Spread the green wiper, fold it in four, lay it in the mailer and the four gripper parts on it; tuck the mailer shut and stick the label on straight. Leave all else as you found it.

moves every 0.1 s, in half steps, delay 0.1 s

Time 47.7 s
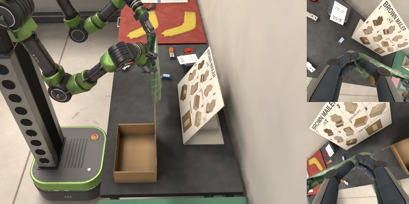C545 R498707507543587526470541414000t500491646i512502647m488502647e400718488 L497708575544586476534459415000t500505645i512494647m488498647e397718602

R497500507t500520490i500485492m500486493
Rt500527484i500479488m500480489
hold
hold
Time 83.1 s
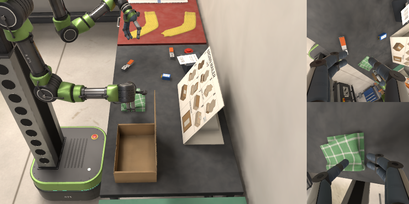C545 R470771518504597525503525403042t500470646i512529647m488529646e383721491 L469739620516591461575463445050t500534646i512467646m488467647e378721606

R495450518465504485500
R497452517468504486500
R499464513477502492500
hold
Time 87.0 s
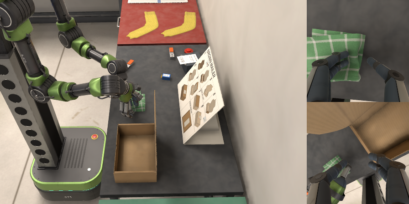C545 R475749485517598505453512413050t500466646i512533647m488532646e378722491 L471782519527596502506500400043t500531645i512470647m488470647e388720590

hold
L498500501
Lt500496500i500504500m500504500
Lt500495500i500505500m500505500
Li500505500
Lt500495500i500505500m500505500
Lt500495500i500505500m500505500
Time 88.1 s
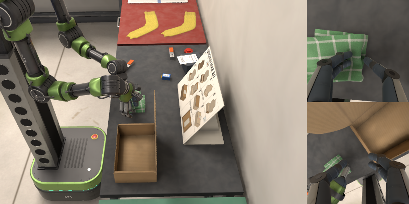C545 R475749485517598505452512413050t500466646i512533647m488532646e378722491 L471782519527596502506500400026t500522645i512479647m488477646e388720590

Lt500495500i500505500m500504500
L498500501t500495500i500505500m500504500
Li500505500m500504500
L498502501t500495500i500505500m500504500
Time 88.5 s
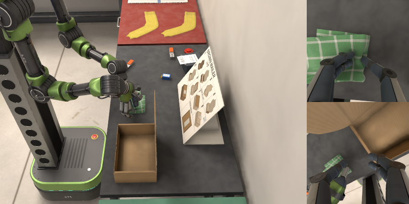C545 R475749485517598505452512413050t500466646i512533647m488532646e378722491 L471782519527596502506500400016t500516645i512485647m488482646e388720590

Lt500495500i500505500m500504500
Lt500495500i500506500m500504500
Lt500495500i500506500m500504500
Lt500494500i500506500m500505501
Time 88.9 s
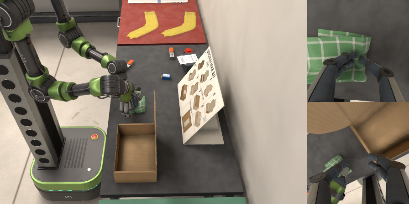C545 R475749485517598505452512413050t500466646i512533647m488532646e378722491 L471782519527596502506500400008t500512646i512489647m488484646e388720590

L498500501i500506499m500505500
Lt500494499i500507499m500505500
L498502501t500498499i500507499m500507499
Lm500507499
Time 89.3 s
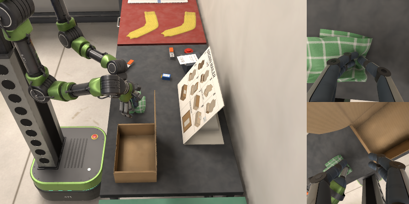C545 R475749485517598505452512413050t500466646i512533647m488532646e378722491 L471781519527596502506500400001t500508647i512493648m488486647e388720590

Lt500497499i500504498m500503499
Lt500487494i500511494m500509496
L498502501t500478489i500517491m500515493
Lt500472483i500523487m500520490
hold
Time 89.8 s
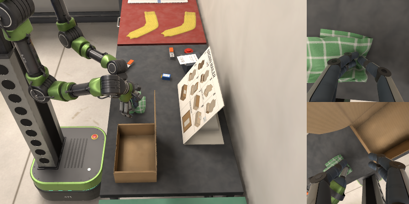C545 R475749485517598505452512413050t500466646i512533647m488532646e378722491 L471781519527596502506500400000t500508646i512494648m488490647e388720590

Lt500475485
hold
hold
L498470501
L498440504
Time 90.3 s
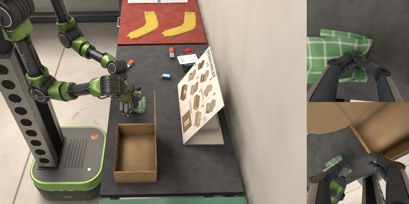C545 R475749485517598505452512413050t500466646i512533647m488532646e378722491 L471781519527596502506500400000t500506645i512493648m488491646e388720590

L499404506
L498382511
L498368514
L497364520
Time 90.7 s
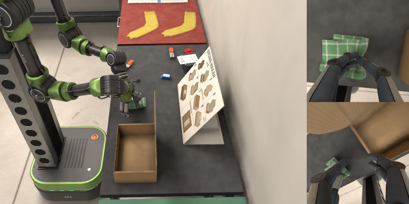C545 R475749485517598505452512413050t500466646i512533647m488532646e378722491 L471766519528596502506500400000t500506645i512493648m488492646e387720590

L498362526
L499364530
L499364537
L499368540
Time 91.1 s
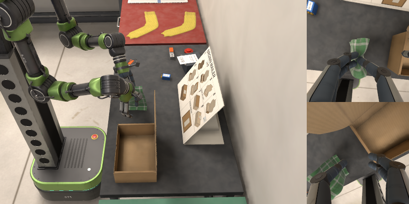C545 R475749485517598505452512413050t500466646i512533647m488532646e378722491 L471744523528596501506500400000t500506645i512493648m488492646e389719590

L498372536
L497374524
L499370513
L499372506
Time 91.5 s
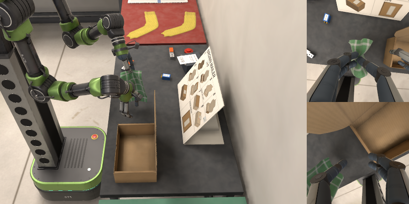C545 R475749485517598505452512413050t500466646i512533647m488532646e378722491 L471723528528596501506500400000t500506645i512493648m488492646e394718587

L500406503
L497448502
hold
L497494502
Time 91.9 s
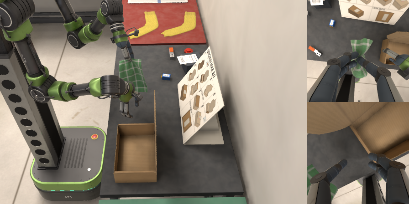C545 R475749485517598505452512413050t500466646i512533647m488532646e378722491 L471709529528596502506500400000t500506645i512493648m488492646e402715582

hold
hold
hold
hold
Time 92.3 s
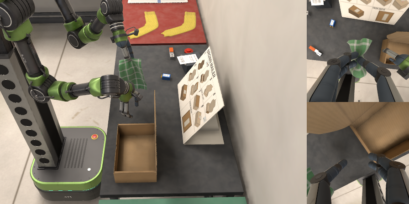C545 R475749485517598505452512413050t500466646i512533647m488532646e378722491 L471709529527596502507500400000t500506645i512493648m488492646e403714581

hold
L498498504
hold
hold
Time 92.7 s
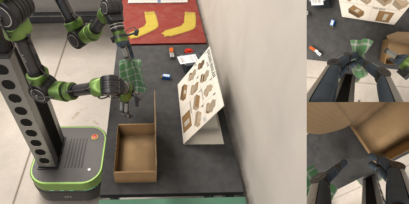C545 R475749485517598505452512413050t500466646i512533647m488532646e378722491 L471709529527596502507500400000t500506645i512493648m488492646e403714581

hold
hold
hold
B500500496
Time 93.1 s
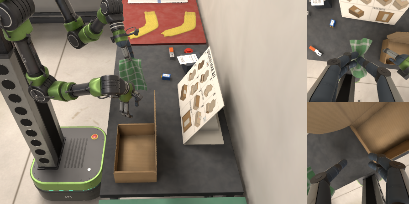C545 R475749485517598505452512413050t500466646i512533647m488532646e378722491 L471709529527596502506500400000t500506645i512493648m488492646e403714581

B501500485
B501499471
B502498458
B502498447
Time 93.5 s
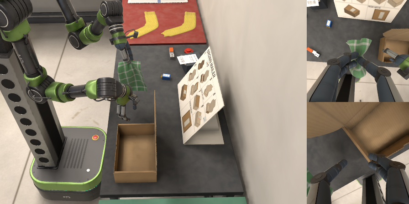C545 R471749478517599503448512416050t500466646i512533647m488532646e376722490 L470709523527596500501500400000t500506645i512493648m488492646e404714579

B503498438
B503498430
B503498425
B503498422
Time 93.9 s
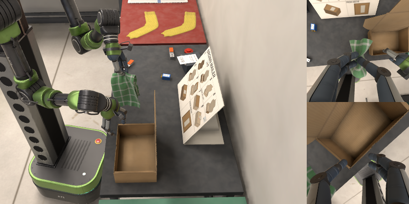C545 R458749456517599500433512427050t500466646i512533647m488532646e367722486 L465709500527596495482500402000t500506645i512493648m488492646e410714569

B503497423
B503497426
B503498432
B502498440
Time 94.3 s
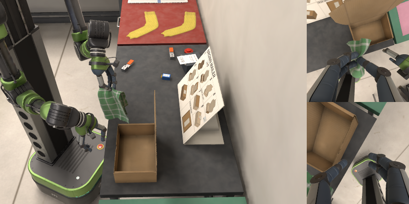C545 R436749434517598497418512444050t500466646i512533647m488532646e354722483 L453709476525596489461500408000t500506645i512493648m488492645e415714555

B502498450
B502499461
B501500474
hold
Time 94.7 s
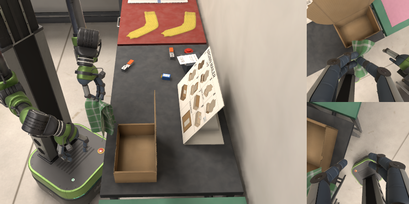C545 R421749423516598494411512455050t500466646i512533647m488532646e345722483 L443709462524596486449500414000t500506645i512493648m488492645e417714544

hold
hold
hold
hold
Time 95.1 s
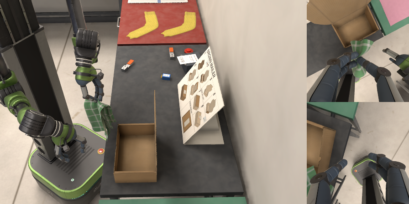C545 R420749423516598494411512456050t500466646i512533647m488532646e344722484 L442709462524596486448500415000t500506645i512493648m488492645e417714543

hold
hold
hold
hold
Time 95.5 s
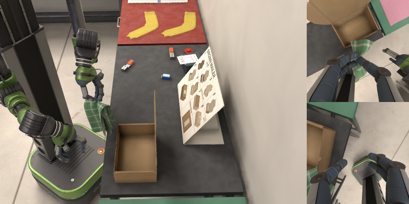C545 R420749423516598494411512456050t500466646i512533647m488532646e344722484 L442709461524596486448500415000t500506645i512493648m488492645e417714543

hold
hold
hold
hold
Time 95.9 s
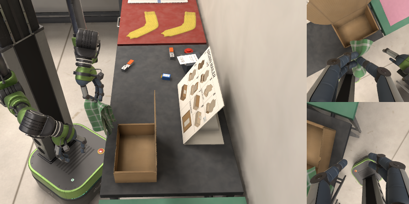C545 R420749423516598494411512456050t500466646i512533647m488532646e344722484 L442709461524596486448500415000t500506645i512493648m488492645e417714543

hold
hold
hold
hold
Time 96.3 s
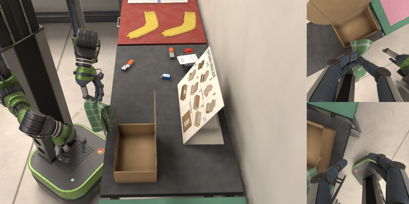C545 R420749423516598494411512456050t500466646i512533647m488532646e344722484 L442709461524596486448500415000t500506645i512493648m488492645e417714543

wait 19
L533498499496484501500
L567498494494470502500
L596498491490458502500
L606500491490454502500
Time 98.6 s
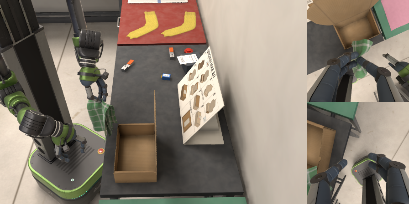C545 R420749423516598494411512456050t500466646i512533647m488532646e344722484 L448709461524596486456498410000t500506645i512493648m488492645e418714543

L606500491487452502500
L606500491488452501500
L602500492488452501500
L596504494488454501500
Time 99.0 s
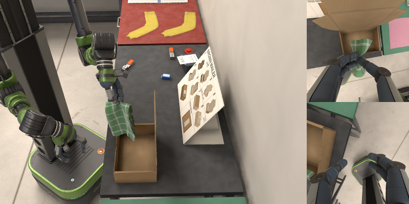C545 R420749423516598494411512456050t500466646i512533647m488532646e344722484 L466709459526596487482492402000t500506645i512493648m488492645e423713542

L578520499484464502500
L558536506478474501500
L533556516474486498500
L514570524472494498500
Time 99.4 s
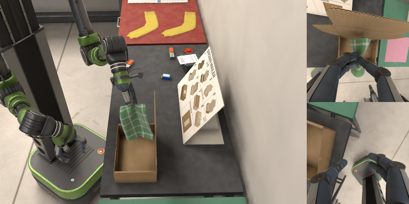C545 R420749423516599494411512456050t500466646i512533647m488532646e344722484 L479713458528595484502482402000t500505645i512493648m488492645e426712543

L502578528470498499500
L498582528470500499500
L498584528469500497500
L498582526472500498500
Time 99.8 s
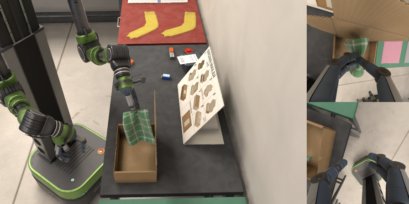C545 R420749423516598494411512456050t500466646i512533647m488532646e344722484 L480725461528591469503467406000t500505645i512493648m488492645e419718556

L499558520479498498500
L499532513
hold
hold
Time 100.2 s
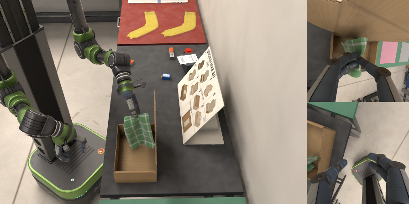C545 R420749423516598494411512456050t500466646i512533647m488532646e344722484 L480735464529587459504457410000t500505645i512493648m488492645e412721567

hold
hold
hold
hold
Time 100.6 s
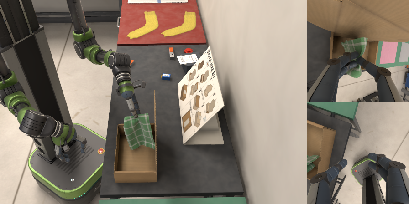C545 R420749423516598494411512456050t500466646i512533647m488532646e344722484 L480735464530586459504456410000t500505645i512493648m488492645e412721567

L496498501
hold
hold
hold
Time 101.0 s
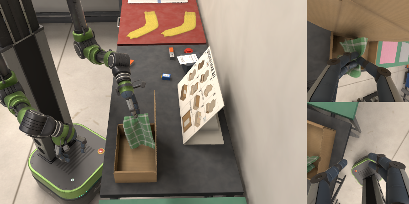C545 R420749423516598494411512456050t500466646i512533647m488532646e344722484 L480735464530586459504456410000t500505645i512493648m488492645e412721567

hold
hold
hold
hold
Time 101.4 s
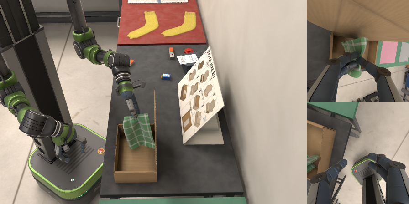C545 R420749423516598494411512456050t500466646i512533647m488532646e344722484 L480735464530586459504456410000t500505645i512493648m488492645e412721567

hold
hold
hold
hold
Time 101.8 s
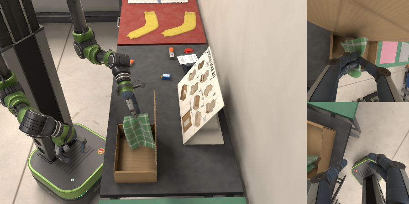C545 R420749423516598494411512456050t500466646i512533647m488532646e344722484 L480735464530586459504456410000t500505645i512493648m488492645e412721567

hold
hold
L499498498516502501500
L498496497530502501500
L498494494543500502500
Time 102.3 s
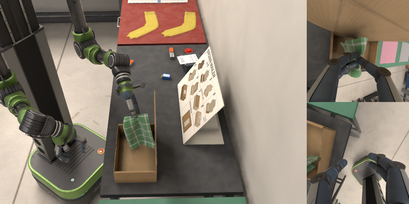C545 R420749423516598494411512456050t500466646i512533647m488532646e344722484 L479735464529587461503458409000t500505645i512493648m488492645e412721567

L498496494547500501500
L498496494548500503500
L499496496548500503500
L498496494548500503500
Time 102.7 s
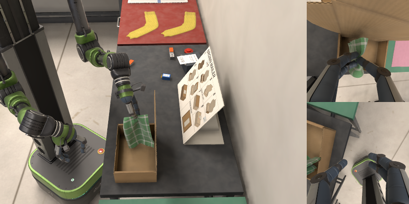C545 R420749423516599494411512456050t500466646i512533647m488532646e344722484 L479735463528594483503482402000t500505645i512493648m488492645e418718556

L498496494550500502500
L498498494550500502500
L498498494550500502500
L498500494548500503500
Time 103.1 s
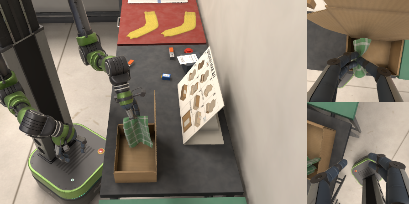C545 R420749423516598494411512456050t500466646i512533647m488532646e344722484 L479735463527596507503506400000t500505645i512493648m488492645e424713544

L499502491546500502500
L498508484533500501500
L500516476
L499524471
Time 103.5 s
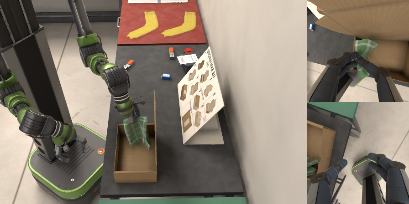C545 R420749423516598494411512456050t500466646i512533647m488532646e344722484 L479735462526591532503533406000t500505645i512493648m488493645e427707532

L501528470
L499534478497500500500
L499536488493500500500
L498536504487500499500
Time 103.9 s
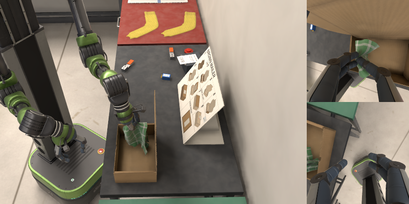C545 R420749423516598494411512456050t500466646i512533647m488532646e344722484 L479739457526589537503538407000t500505645i512493648m488493645e428704528

L499532520484500499500
L499526533483500500500
L499522540483500500500
L498522543482500498500
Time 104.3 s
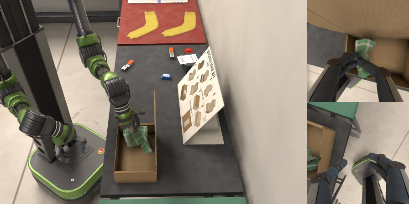C545 R420749423516598494411512456050t500466646i512533647m488532646e344722484 L479746458526592530503531405000t500505645i512493648m488493645e426708533

L498520543484500499500
L497514531487500499500
L498506518
L499502508
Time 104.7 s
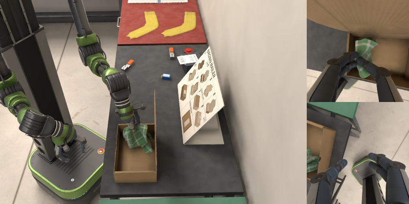C545 R420749423516598494411512456050t500466646i512533647m488532646e344722484 L479749463527594522503522403000t500505645i512493648m488493645e423713543

hold
hold
hold
hold
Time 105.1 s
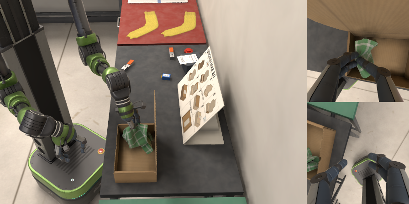C545 R420749423516598494411512456050t500466646i512533647m488532646e344722484 L479750465527594521503520402000t500505645i512493648m488493645e423713544

hold
L500500503
hold
hold
hold
L500498503
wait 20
L500470507509500499500
L498442511517500500500
L500422517523500501500
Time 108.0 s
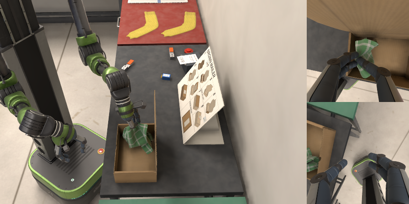C545 R420749423516598494411512456050t500466646i512533647m488532646e344722484 L479749465527594522503521402000t500505645i512493648m488493645e423713544

L498426526523498501500
L498448543517498500500
L497472558
L498490563
